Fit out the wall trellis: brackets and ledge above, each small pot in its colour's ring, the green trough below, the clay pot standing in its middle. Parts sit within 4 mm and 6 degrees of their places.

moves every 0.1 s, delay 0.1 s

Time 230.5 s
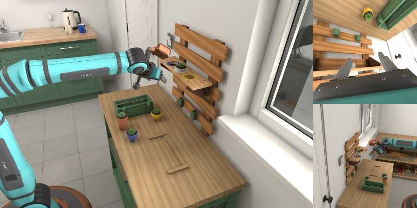C532 R500620493536568564411506545085

R485577505498485504500
R491578507498485505500
R497577510499485504500
R501574514499486504500
R504567517499488503500
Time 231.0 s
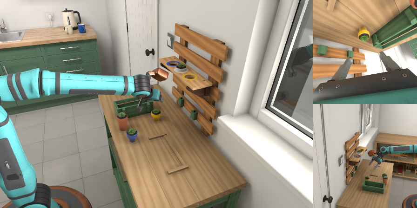C532 R496650495521570568404502527085

R505555519499491502500
R504541517
R503525513500497500500
R501513508
hold
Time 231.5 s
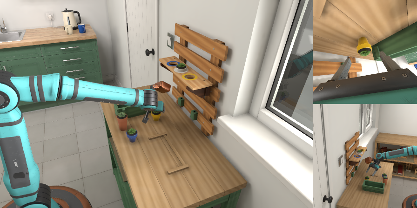C532 R498668502512571569401500517085

hold
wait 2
R500504504
R501509510
R502516516
R503519519
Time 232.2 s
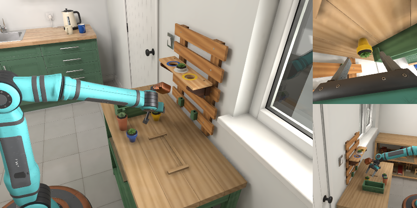C532 R498670503512571569401500517085

R503519518
R502516516
R501510511
R500506508500500500500
hold
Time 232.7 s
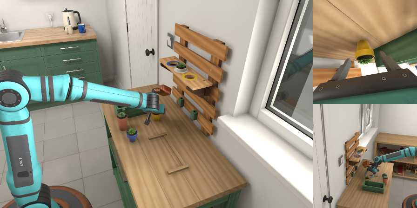C532 R500677510512571569401500517085

hold
hold
R499499500500500500467
hold
hold
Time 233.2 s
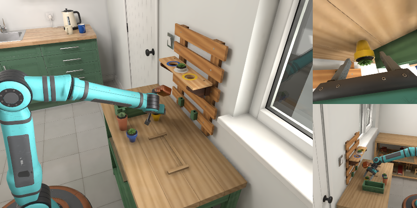C532 R500678511512571569401500517082

hold
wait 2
R499490499500500500495
R498480497
R494466490500502500500
R488455480500504500500
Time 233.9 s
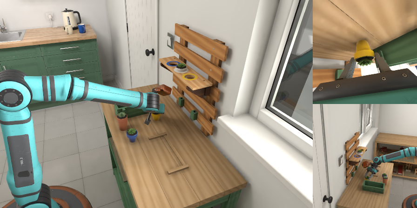C532 R500677511512571569401500517056

R483447469501507499500
R480442460501510499500
R481441455500511499500
R483440453500512499500
R487438454500513499500
